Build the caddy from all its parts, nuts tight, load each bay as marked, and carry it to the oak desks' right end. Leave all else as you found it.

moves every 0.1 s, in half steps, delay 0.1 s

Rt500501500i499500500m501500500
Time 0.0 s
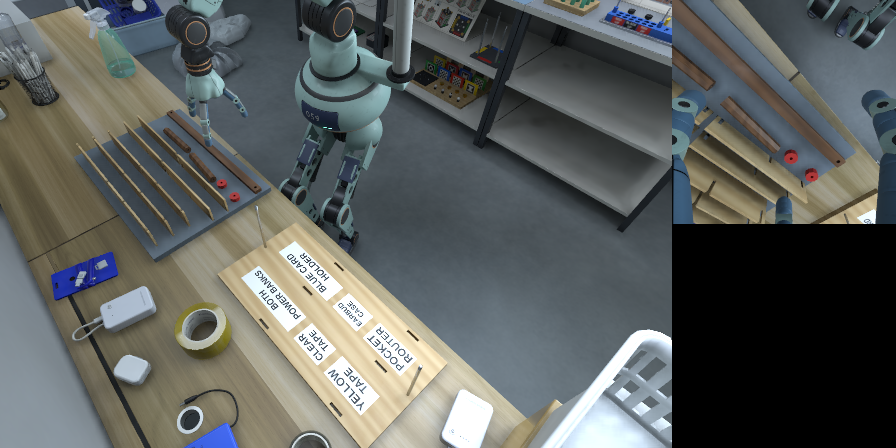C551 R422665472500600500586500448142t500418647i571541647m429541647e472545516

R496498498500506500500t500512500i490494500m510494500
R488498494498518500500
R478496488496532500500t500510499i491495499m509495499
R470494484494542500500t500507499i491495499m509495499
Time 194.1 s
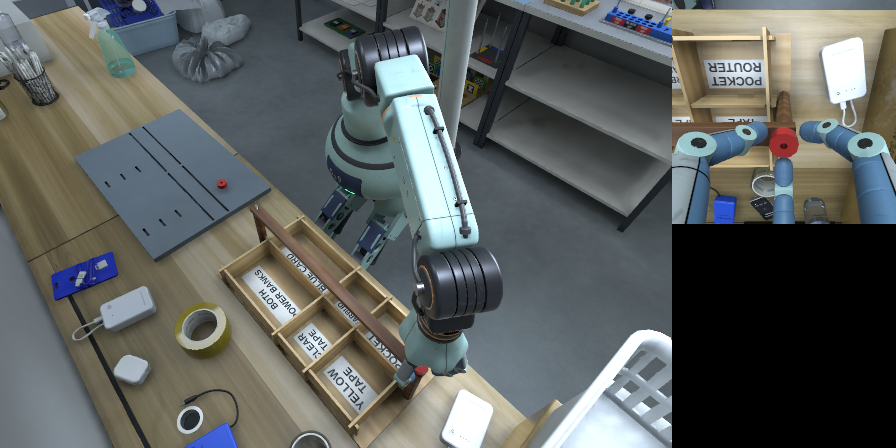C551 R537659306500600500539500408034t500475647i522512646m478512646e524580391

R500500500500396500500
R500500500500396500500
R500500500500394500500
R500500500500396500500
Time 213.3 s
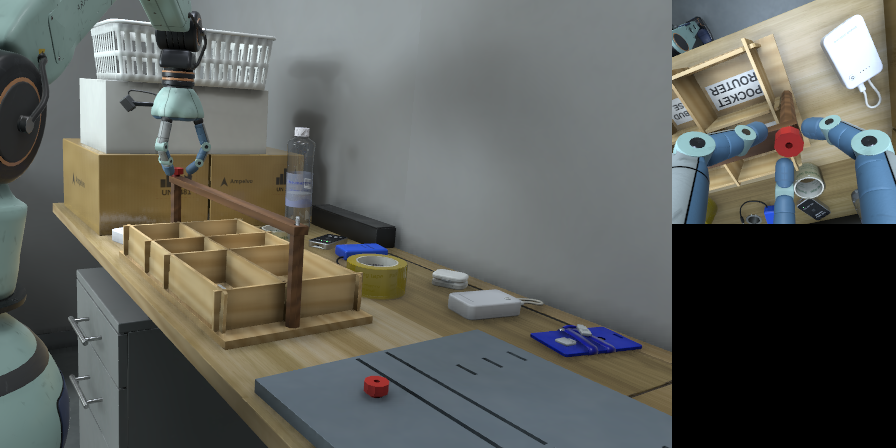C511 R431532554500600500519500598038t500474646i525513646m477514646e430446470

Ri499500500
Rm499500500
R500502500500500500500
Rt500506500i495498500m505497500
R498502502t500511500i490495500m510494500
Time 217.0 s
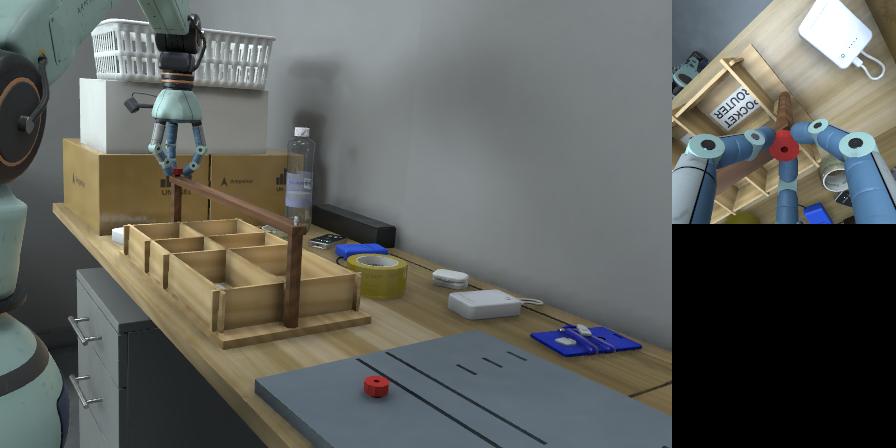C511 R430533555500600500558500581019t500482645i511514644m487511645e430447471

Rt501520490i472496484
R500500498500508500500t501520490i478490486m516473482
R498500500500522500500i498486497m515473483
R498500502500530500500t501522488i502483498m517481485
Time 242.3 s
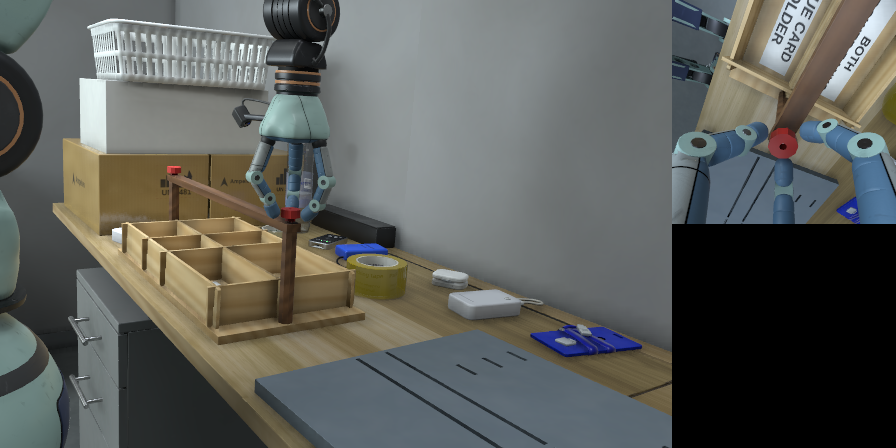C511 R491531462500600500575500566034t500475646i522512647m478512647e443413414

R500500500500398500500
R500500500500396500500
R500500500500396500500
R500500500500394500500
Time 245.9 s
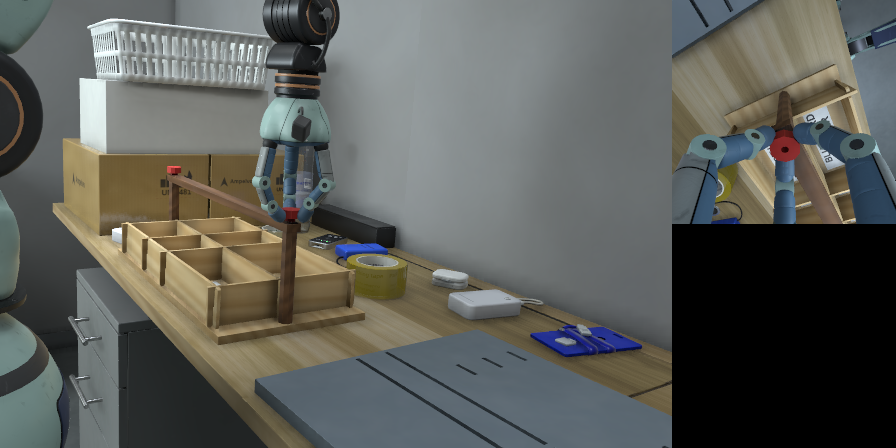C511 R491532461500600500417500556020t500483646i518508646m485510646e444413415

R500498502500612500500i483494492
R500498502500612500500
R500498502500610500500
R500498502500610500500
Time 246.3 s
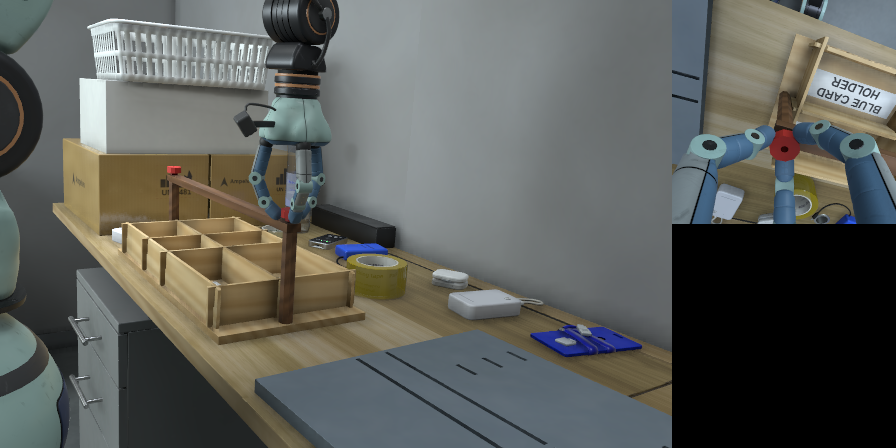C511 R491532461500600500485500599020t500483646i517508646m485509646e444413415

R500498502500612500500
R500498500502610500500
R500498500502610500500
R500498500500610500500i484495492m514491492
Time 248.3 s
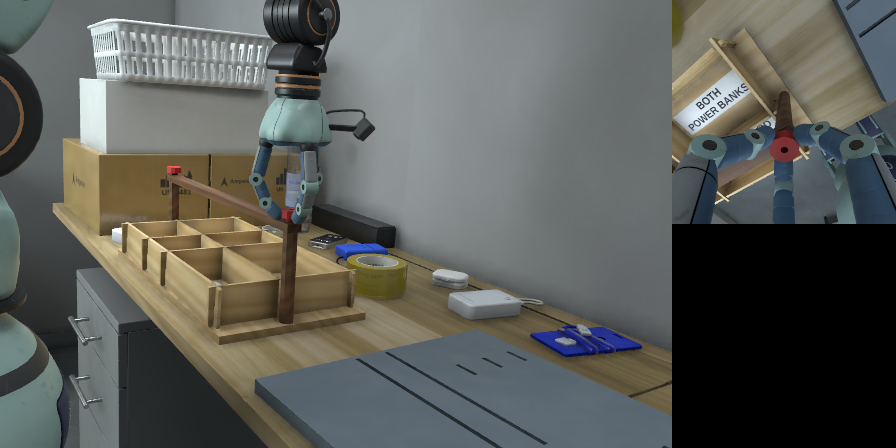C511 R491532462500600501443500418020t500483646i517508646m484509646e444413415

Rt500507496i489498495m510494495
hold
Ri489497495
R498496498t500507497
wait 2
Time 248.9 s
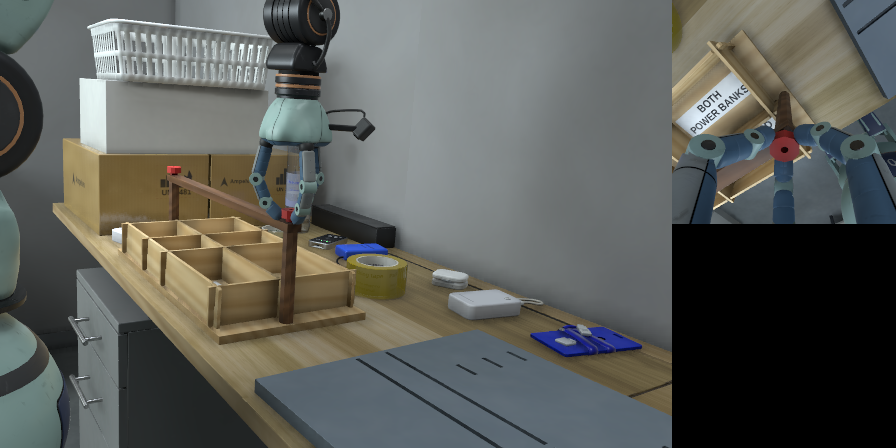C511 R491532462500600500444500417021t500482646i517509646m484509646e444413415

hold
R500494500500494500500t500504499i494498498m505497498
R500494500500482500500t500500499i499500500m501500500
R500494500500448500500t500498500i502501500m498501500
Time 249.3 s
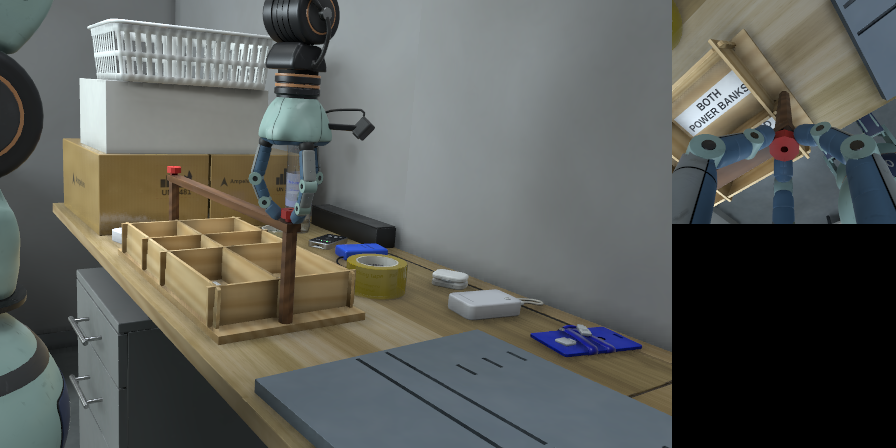C511 R491532462500600500453500412023t500481646i517510647m482509647e443413414

R498496500500414500500t500496500i504502500m497502500
R498500500500400500500t500496500
R500500500500398500500m498502500
R502500500500396500500t500498500i502501500m498502500
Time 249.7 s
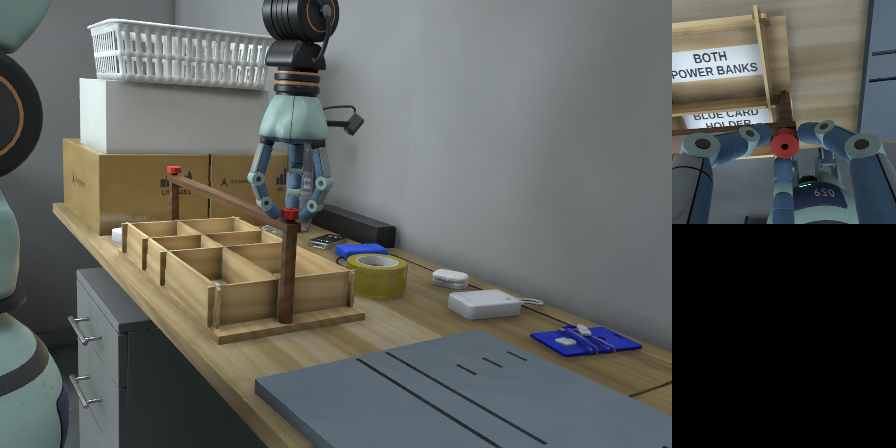C511 R491531462500600500516500401030t500477646i520512647m480511647e443413414

R500500500500396500500t500498500
R500500500500396500500
R500500500500396500500
R500500500500396500500
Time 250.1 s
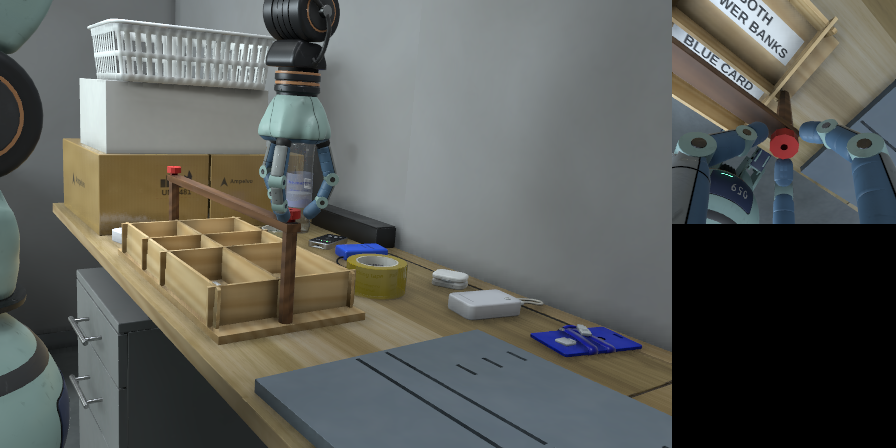C511 R491531462500600500586500449034t500475646i521512647m478512647e443413414

R500500500500396500500
R500500500500396500500
R500500500500394500500
R500500500500396500500
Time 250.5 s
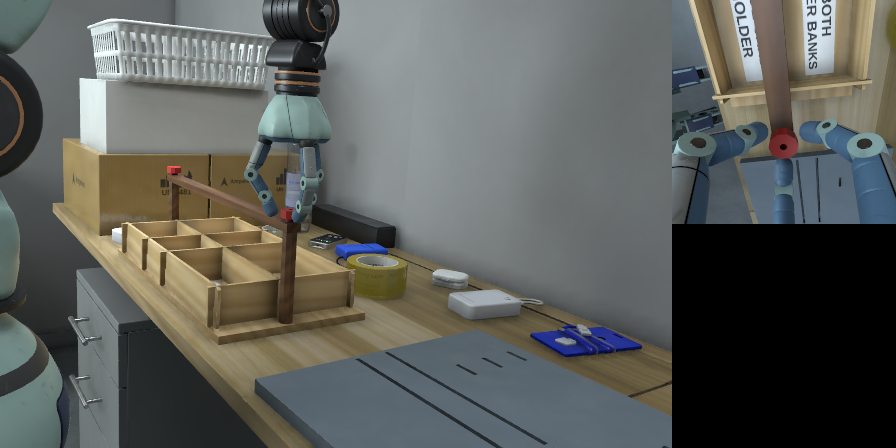C511 R491531462500600500599500514034t500475646i521512647m478512647e443413414

R500500500500396500500
R500500500500396500500
R500500500500396500500
R500500500500396500500
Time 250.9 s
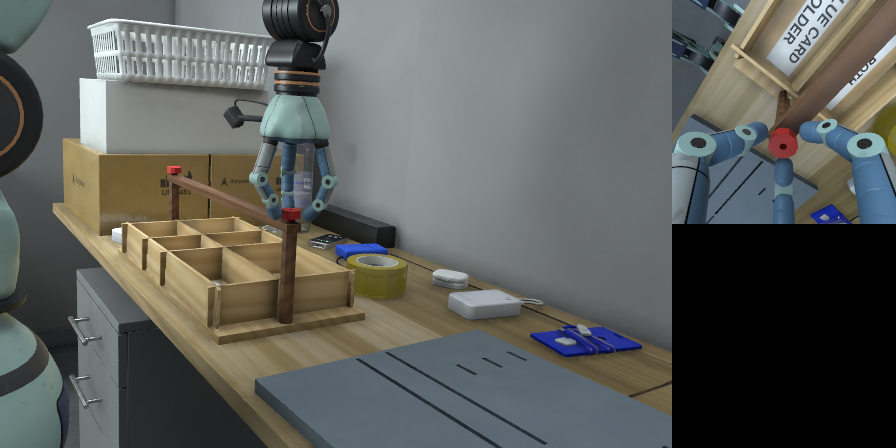C511 R491531462500600500561500580034t500475646i521512647m478512647e443413414

R500500500500396500500
R500500500500396500500
R500500500500396500500
R500500500500396500500
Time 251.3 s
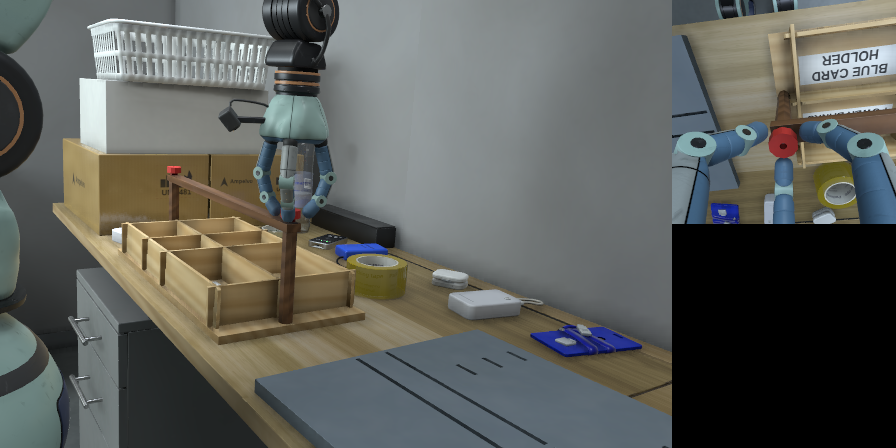C511 R491531462500600500488500599034t500475646i521512647m478512647e443413414

R500500500500394500500
R500500500500396500500
R500500500500394500500
R500500500500396500500
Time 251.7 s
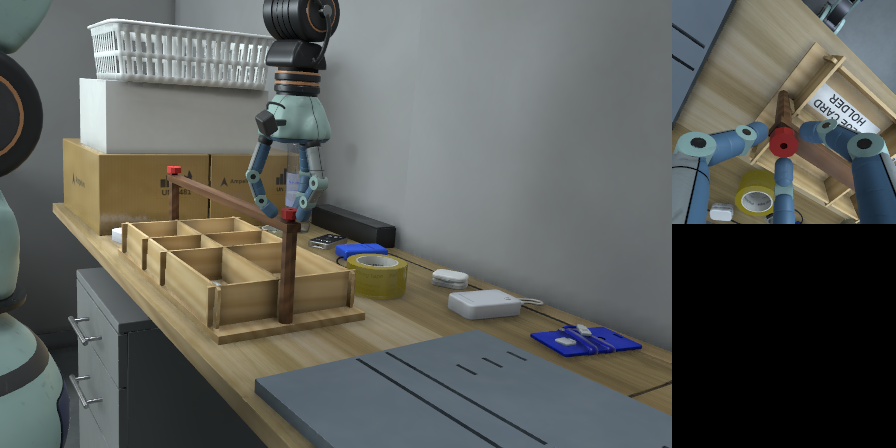C511 R491531462500600500416500554034t500475646i521512647m478512647e443413414

R500500500500396500500
R500500500500396500500
R500500500500394500500
R500500500502394500500
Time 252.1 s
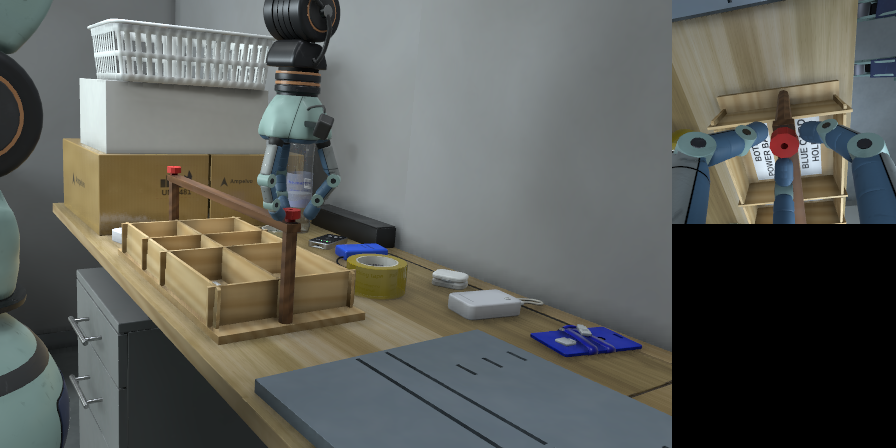C511 R491531462499600500401499489034t500475646i521512647m478512647e443413414

R500500500502402500500
R500500500500440500500
R500500500500478500500
hold
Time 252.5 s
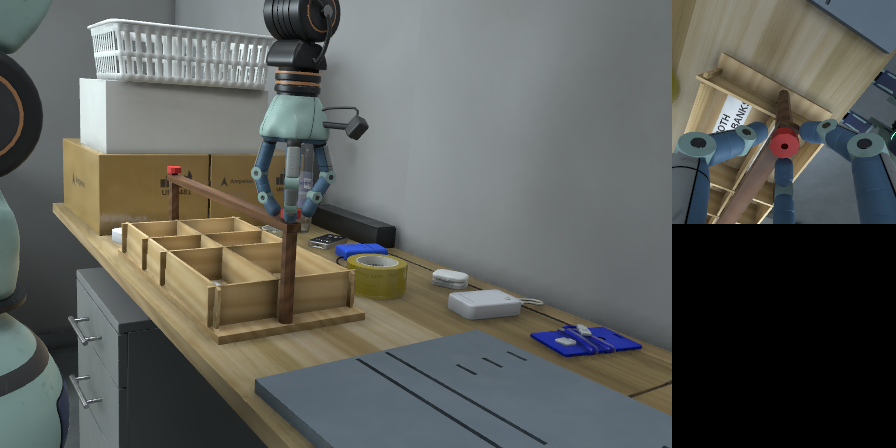C511 R491531462499600500417499445034t500475646i521512647m478512647e443413414

hold
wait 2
R500502500
hold
hold
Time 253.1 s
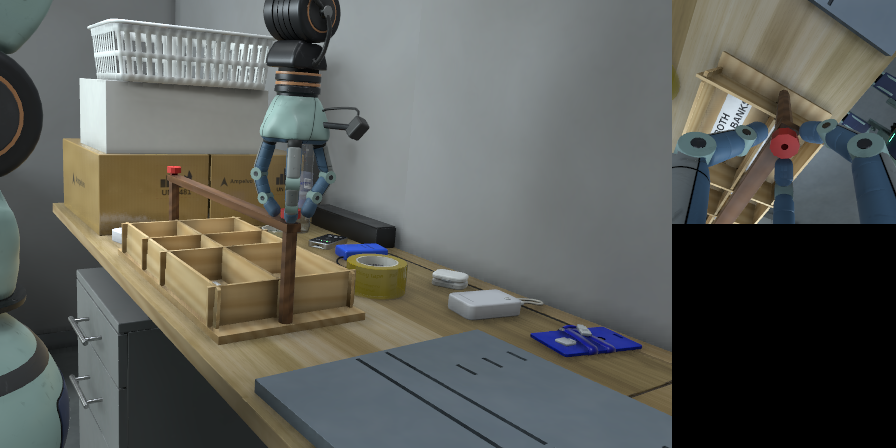C511 R491532462499600500417500445034t500475646i521512647m478512647e443413414

hold
R500502500500502500500t500504500i496498500m505497500
R500504500500506500500
R500504500500514500500t500504500i496498500
R500500500500528500500t500504501i496498500m504498500
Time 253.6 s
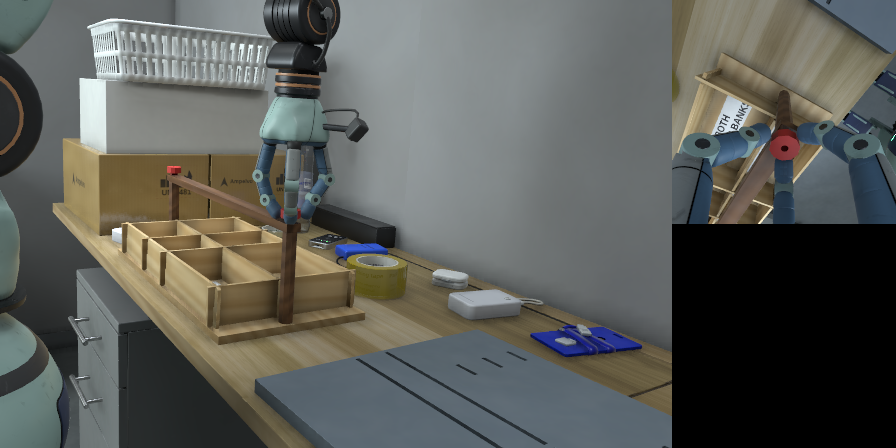C511 R491532462499600500413500452025t500479646i518510647m482510647e444413415

R500500500500562500500t500504501i496498500
R500500500500594500500t500500499i499499499m502499499
R500500500498608500500t500504497i492497496m507495496
R500500500498610500500t500509495i486494493m513491493
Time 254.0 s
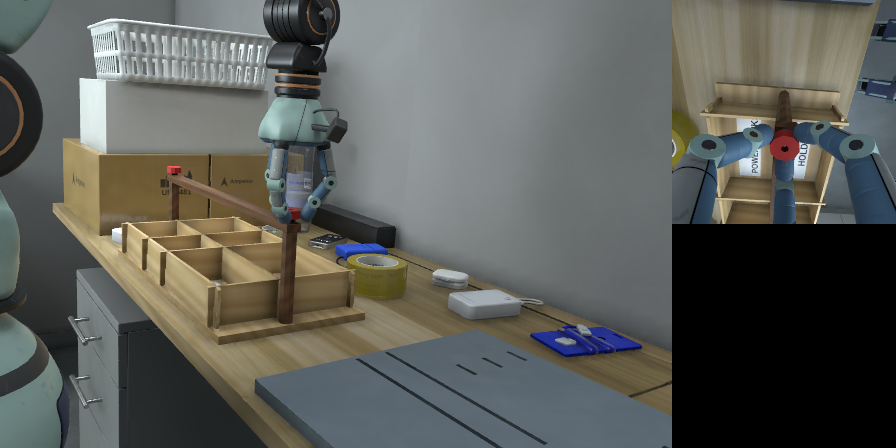C511 R491532462499600500401500517022t500481646i517508646m484510647e444413415

R500500502500610500500t500512494i482493491m516489490
R500500502500612500500t500511495
R502498500500612500500m515490491
R502498502500612500500
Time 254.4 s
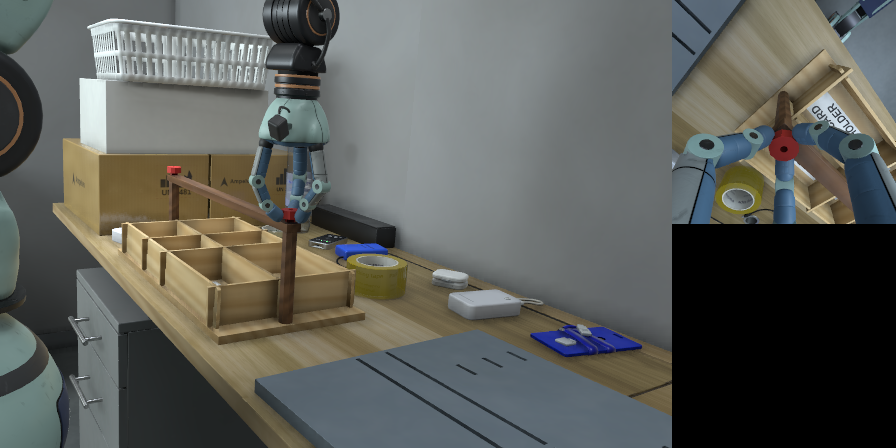C511 R491532462500600500438500578020t500482645i517507646m485509646e444413415

R500498502500610500500i483495491m514489491
R500498500500610500500
R500498500500610500500
R500498500500612500500
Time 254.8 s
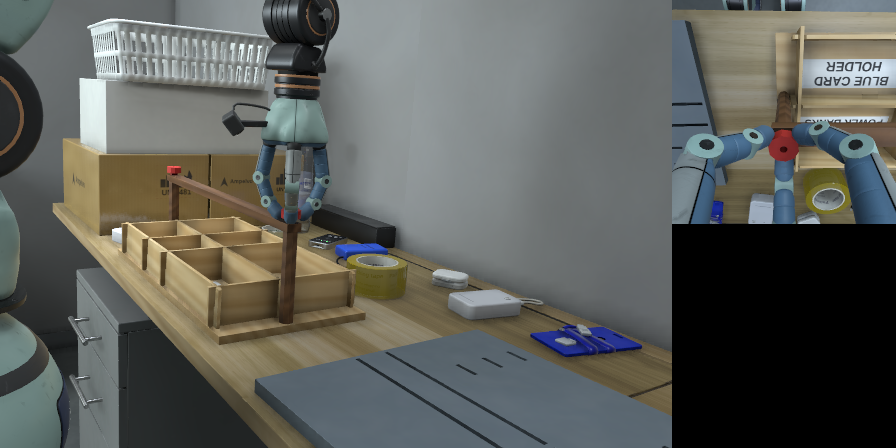C511 R491532462500600500515500599020t500482645i516507646m484509646e444413415

R500498500500612500500i483496492
R500498500500612502500
R500498500500610502500
R502498500500612500500
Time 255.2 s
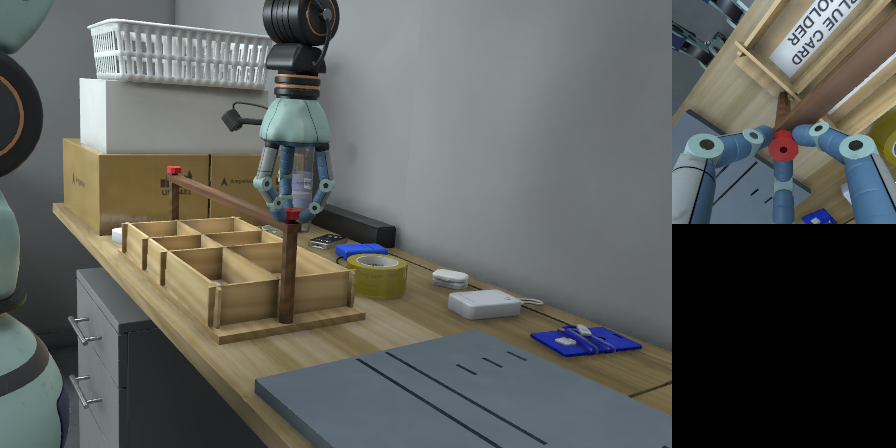C511 R491532462499600500589500546020t500482645i516508646m484509646e444413415

R500498500500610500500
R500498500500610500500
R500498498500612500500
R500498498500612500500
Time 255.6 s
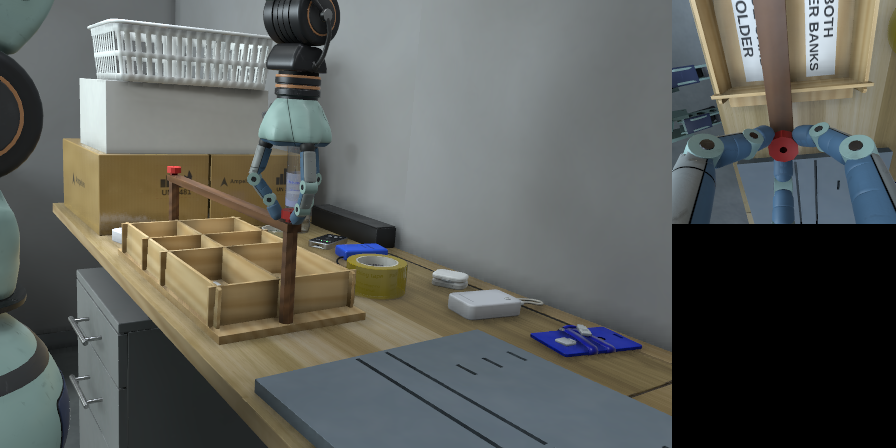C511 R491532462500600500594500466020t500482645i515509646m484509646e444413415

R500498498500612500500
R500498500500612500500
R500498500500612500500
R500498500500612500500
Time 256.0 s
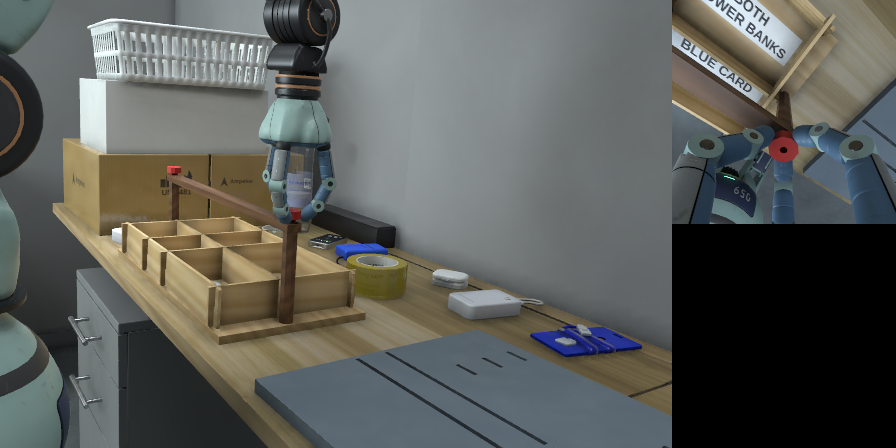C511 R491533462500600500548500412020t500482645i515509646m484509646e444413415

R498498500500610500500
R498498500500610500500
R498498500500610500500
R498498500500604500500m517490490
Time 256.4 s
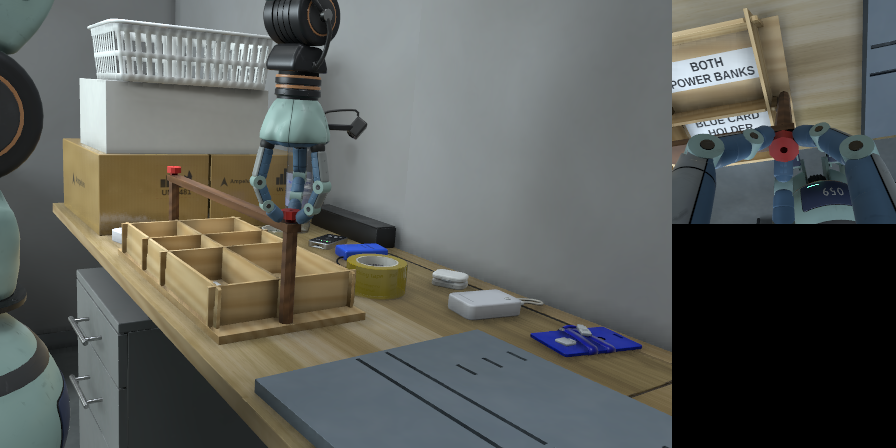C511 R491533462500600500469500405020t500482645i515509646m484509646e444413415

R498498500500566500500
R500498500500524500500
hold
hold
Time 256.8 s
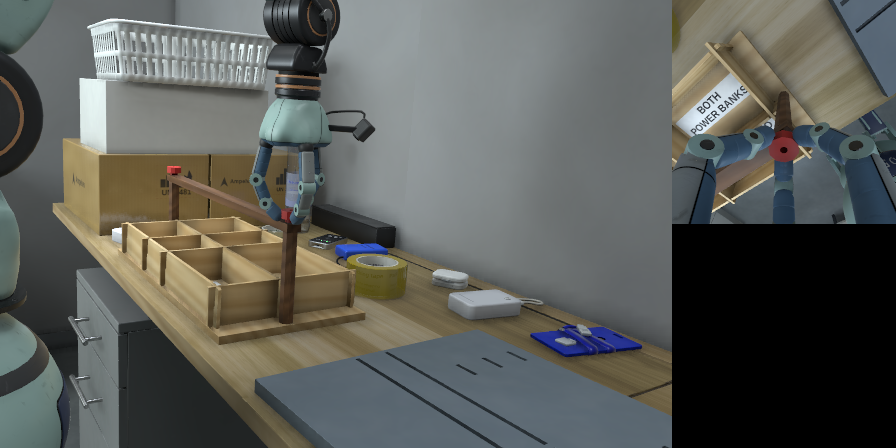C511 R491532462500600500442500418021t500482645i516509646m484509646e444413415

Rt500506497i489498495m511492494
R498496502
Rm512492494
Rt500507497i487497494m513492493
R500496500t500508496i485496493m514491492
Rt500510496i484495492m516490491
Rt500508497i486496494m514491492
Rt500505498i491498496m509494495
R498494500500494500500t500501499i497499499m503498499
R498494500500482500500t500499500i501501500m499500500
R500494500500448500500t500497500i503501500m497501500
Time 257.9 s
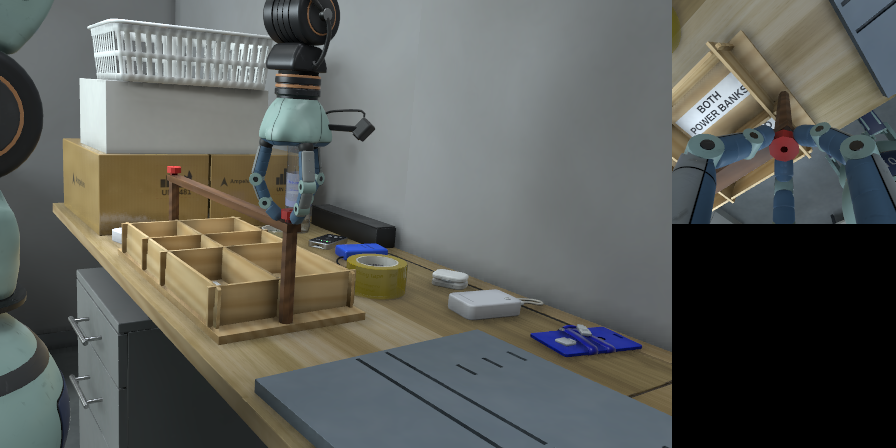C511 R491532462500600500445500416022t500481646i517510646m483509647e444413415

R500496500500414500500t500496500i503502500m497502500
R500500500500398500500
R500500500500396500500t500499500
R500500500500396500500t500499500i502501500m498502500
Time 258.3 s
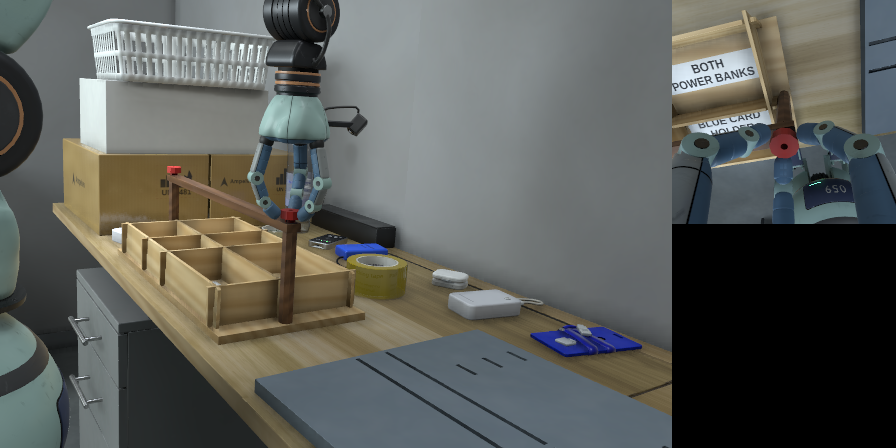C511 R491532462500600500504500400029t500477646i519511646m480511647e443413414

R500500500500396500500
R500500500500396500500t500498501
R500500500500394500500
R500500500500394500500
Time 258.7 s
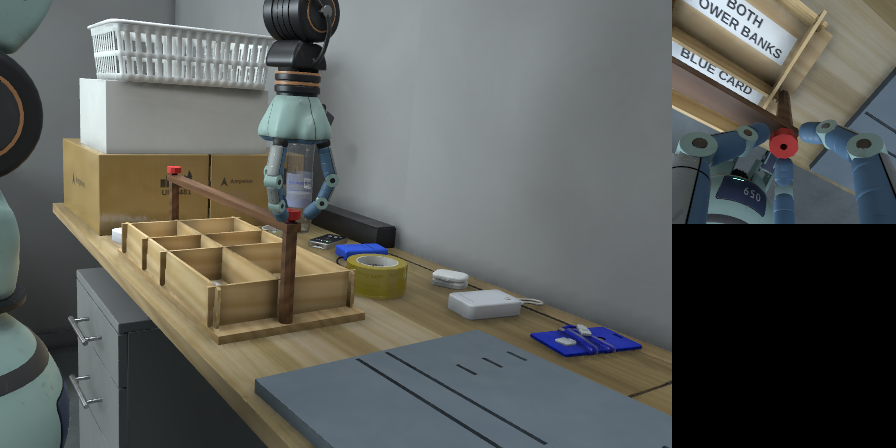C511 R491531462500600500580500440033t500475647i521512646m478513647e443413414

R500500500500396500500
R500500500500396500500
R500500500500396500500i501500500
R500500500500396500500
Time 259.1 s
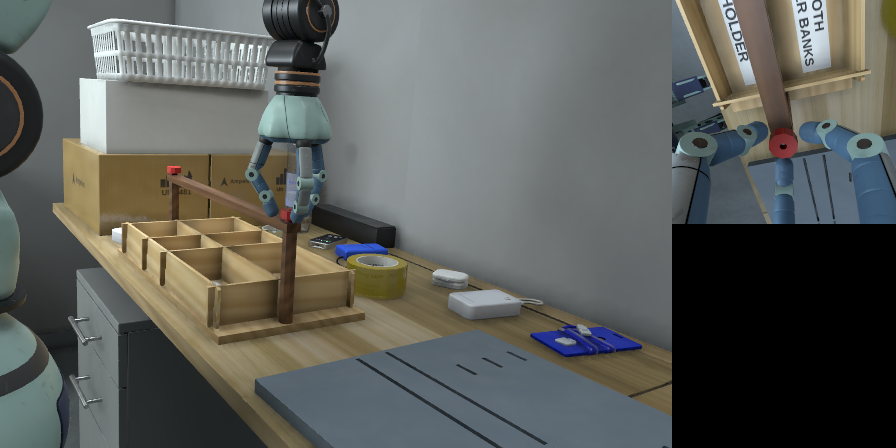C511 R491531462500600500600500503034t500475647i521512646m478513647e443413414

R500500500500396500500
R500500500500396500500
R500500500500396500500
R500500500500396500500
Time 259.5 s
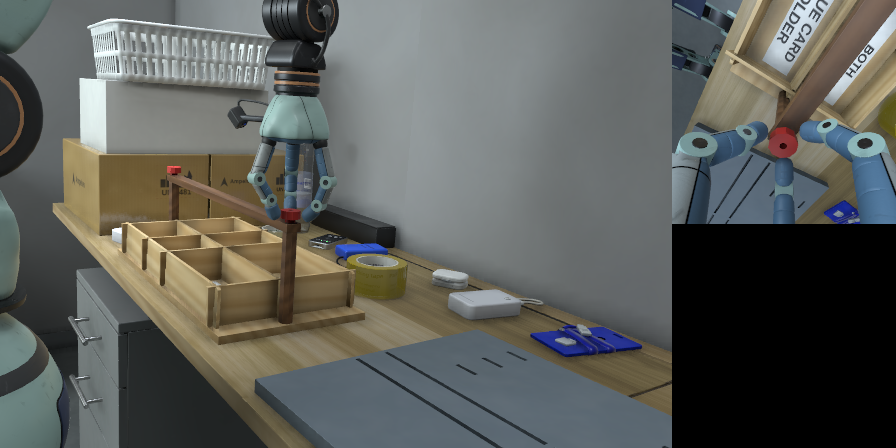C511 R491531462500600500561500579034t500475647i522512646m478513647e443413414

R500500500500396500500
R500500500500396500500
R500500500500396500500
R500500500500394500500
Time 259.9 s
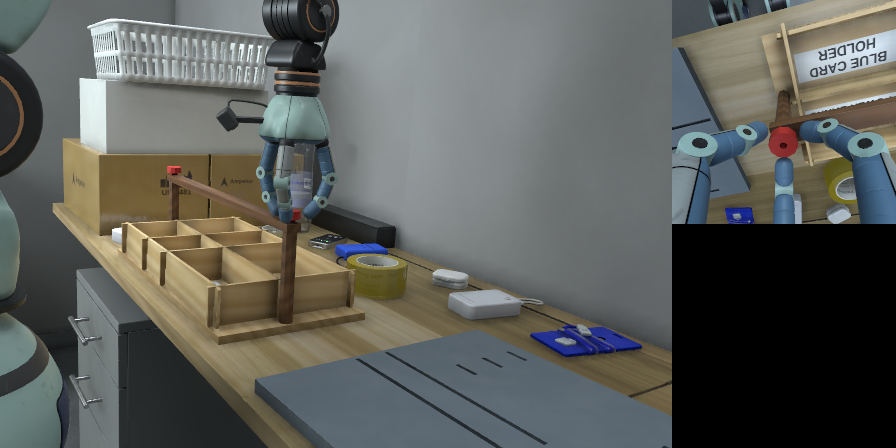C511 R491531462500600500498500600034t500475647i522512646m478513647e443413414

R500500500500396500500
R500500500500396500500
R500500500500396500500
R500500500500396500500
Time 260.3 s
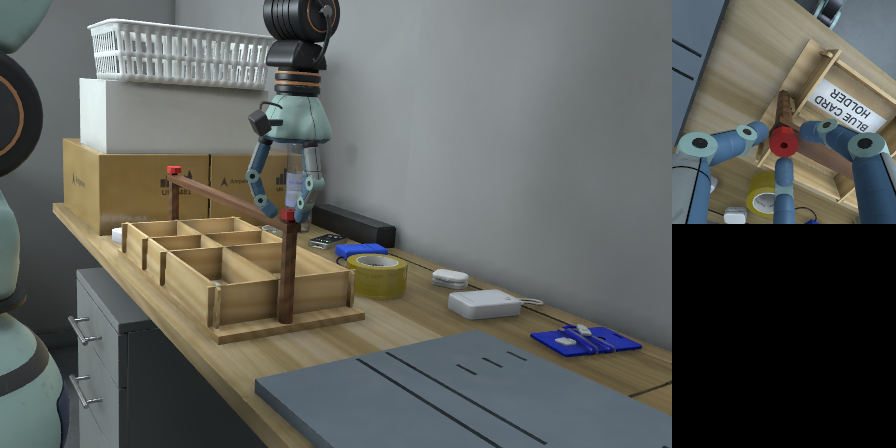C511 R491531462499600500428499570034t500475647i522512646m478513647e443413414

R500500500500396500500
R500500500500396498500
R500500500500396498500
R500500500500396500500
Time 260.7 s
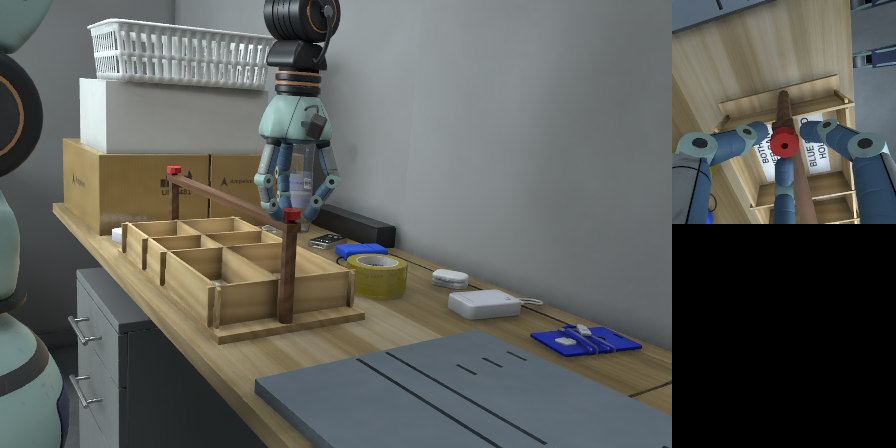C511 R491531462500600500401500490034t500475647i522512646m478513647e443413414

R500500500500402500500
R500500500500438500500
R500500500
hold
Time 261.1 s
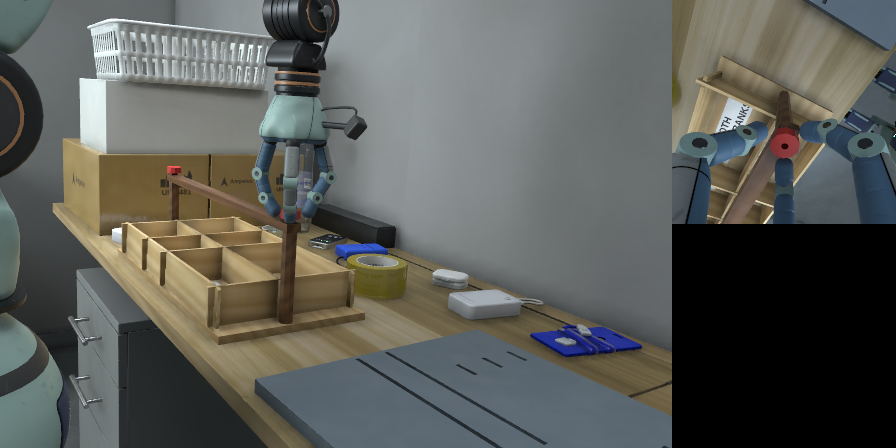C511 R491532462500600500416500446034t500475647i522512646m478513647e443413414

hold
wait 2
R500502500
hold
hold
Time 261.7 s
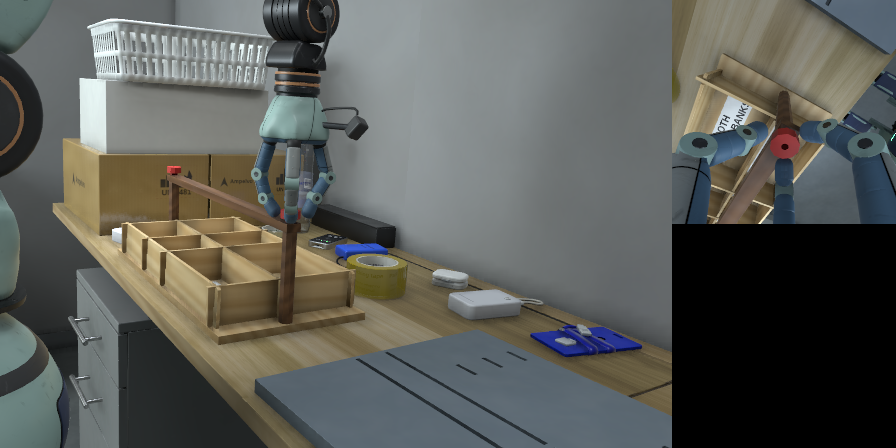C511 R491532462500600500416500446034t500475647i522512646m478513647e444413415

hold
R500502500t500505500i496498500m505497500
R500504500500504500500
R500502500500514500500t500506500i496498500m505497500
R500500500500528500500t500505500i496498500m505497500
R500500500500552500500i496498500m501499499
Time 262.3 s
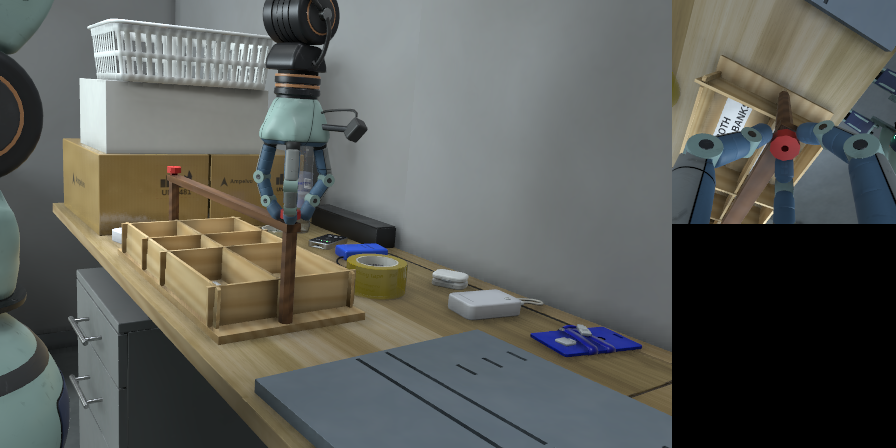C511 R491532462500600500412500453024t500481647i518510647m482510647e444413415

R500500500500576500500t500507496i491495495m510494494
R500500498500588500500t500514493i483491490m518489489
R500500498500590500500t500516491i480489488m520488488
R500500500500588500500t500519490i477487485m524487485
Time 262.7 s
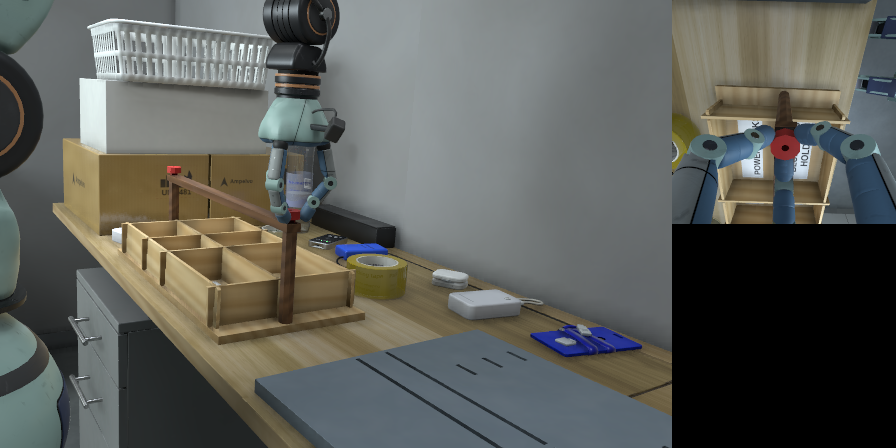C511 R491532462500600500401500515020t500483646i517509646m485508646e444413415

R500498500500590500500t500518490m523488486
R500498500500590500500t500520489i474486483m526486483
R500498500500586500500t500523486i471484479m528485480
R498498500500574500500t500524486i469484478m529484479
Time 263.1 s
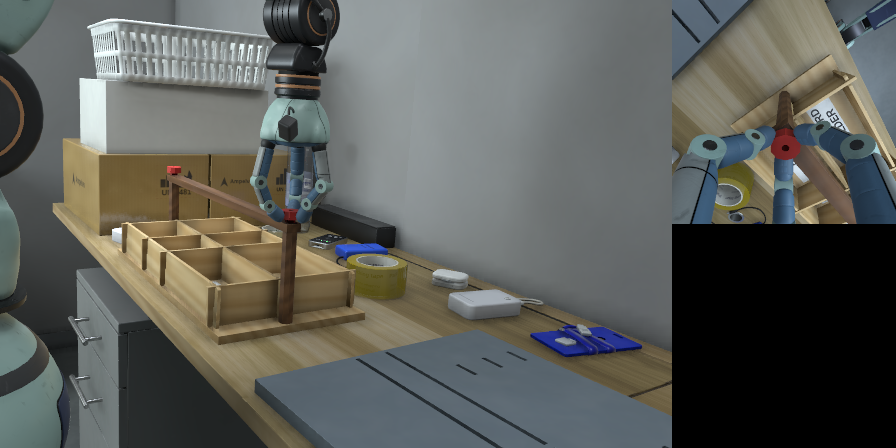C511 R491533462500600500425500567019t500483646i517509646m486508646e444413415

R498498500500560500500t500522488i472485481m526486482
R498498500500554500500t500518490i476488485m522489486
R498498500500552500500t500520488i473486482m525487483
R498498500500552500500t500523487i470485479m527485481
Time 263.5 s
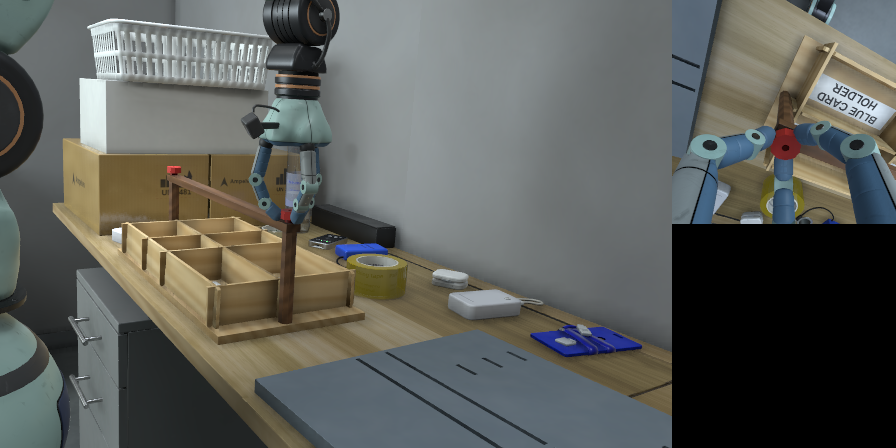C511 R491533462500600500462500593019t500483646i517509646m486508646e444413415

R498498500500552502500t500524486i469484478m529485479
R500498502500552500500
R500498502500550500500
R500498502502550500500
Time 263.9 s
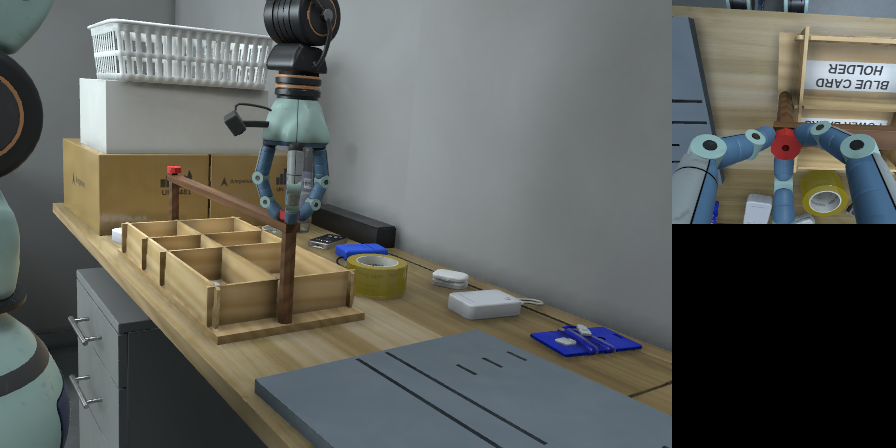C511 R491533461500600500500500600019t500483646i517509646m486508645e444413415

R500498502502552500500
R498498502500550500500
R498498502500550500500
R500498502500552500500
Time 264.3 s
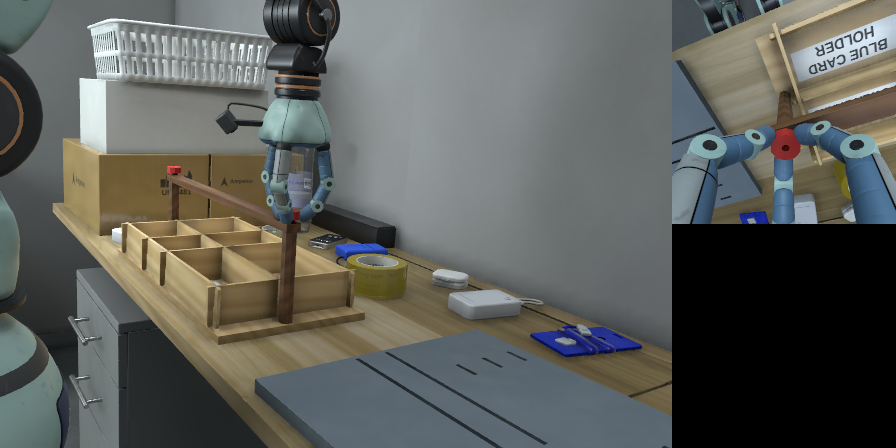C511 R491533461500600500537500593019t500483646i517509646m486508646e444413415

R500498502500552500500
R500498502500550500500
R500498502500550500500
R500498502500552500500
